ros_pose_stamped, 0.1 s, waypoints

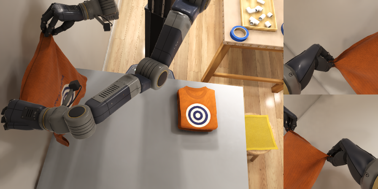R 437 -167 1299, 78 -41 -47, 41 -22 88, 0, tips 13 37 125, 21 51 126, 2 52 126, -12 48 122, -28 49 109. L 709 -46 1299, 27 -61 -74, -30 68 -67, 0, tips 13 -38 124, 21 -49 125, 5 -49 125, -13 -47 121, -28 -49 109. Base. Camera 666 375 1890, -32 -22 -92, -53 85 -1
right_pose: {position: {x: 0.4368, y: -0.1668, z: 1.2993}, orientation: {x: 0.734, y: 0.442, z: 0.265, w: 0.442}}
right_gripper: {position: 0.0000}
right_thumb: {thumb_x: 0.0132, thumb_y: 0.0367, thumb_z: 0.1246}
right_index: {index_x: 0.0213, index_y: 0.0513, index_z: 0.1259}
right_middle: {middle_x: 0.0024, middle_y: 0.0521, middle_z: 0.1264}
right_ring: {ring_x: -0.0125, ring_y: 0.0478, ring_z: 0.1219}
right_little: {little_x: -0.0276, little_y: 0.0487, little_z: 0.1094}
left_pose: {position: {x: 0.7095, y: -0.0458, z: 1.2993}, orientation: {x: -0.194, y: 0.913, z: -0.351, w: 0.074}}
left_gripper: {position: 0.0000}
left_thumb: {thumb_x: 0.0135, thumb_y: -0.0379, thumb_z: 0.1243}
left_index: {index_x: 0.0214, index_y: -0.0494, index_z: 0.1254}
left_middle: {middle_x: 0.0047, middle_y: -0.0486, middle_z: 0.1255}
left_ring: {ring_x: -0.0126, ring_y: -0.0468, ring_z: 0.1214}
left_little: {little_x: -0.0280, little_y: -0.0493, little_z: 0.1095}
base: {forward: 0.0000, left: 0.0000, turn_left: 0.000}

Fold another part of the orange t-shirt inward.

right_pose: {position: {x: 0.4378, y: -0.1696, z: 1.2948}, orientation: {x: 0.733, y: 0.446, z: 0.267, w: 0.439}}
right_gripper: {position: 0.0004}
right_thumb: {thumb_x: 0.0214, thumb_y: 0.0833, thumb_z: 0.0966}
right_index: {index_x: 0.0174, index_y: 0.0239, index_z: 0.1115}
right_middle: {middle_x: 0.0054, middle_y: 0.0368, middle_z: 0.1179}
right_ring: {ring_x: -0.0129, ring_y: 0.0464, ring_z: 0.1218}
right_little: {little_x: -0.0275, little_y: 0.0486, little_z: 0.1094}
left_pose: {position: {x: 0.7110, y: -0.0474, z: 1.2948}, orientation: {x: -0.195, y: 0.914, z: -0.348, w: 0.073}}
left_thumb: {thumb_x: 0.0214, thumb_y: -0.0822, thumb_z: 0.0970}
left_index: {index_x: 0.0177, index_y: -0.0237, index_z: 0.1115}
left_middle: {middle_x: 0.0049, middle_y: -0.0362, middle_z: 0.1183}
left_ring: {ring_x: -0.0126, ring_y: -0.0467, ring_z: 0.1214}
left_little: {little_x: -0.0279, little_y: -0.0493, little_z: 0.1095}
